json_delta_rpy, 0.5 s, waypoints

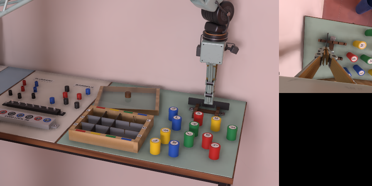R 771 647 45, 0 -1 -100, -17 -99 0, 2. Base. Camera 677 -787 740, -11 89 -43, 99 13 2

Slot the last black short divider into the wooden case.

{"arm": {"position": {"x": -16.0, "y": -13.6, "z": 63.7}, "rotation": {"roll": -0.1, "pitch": 0.1, "yaw": 5.4}, "grip": 0.00}}
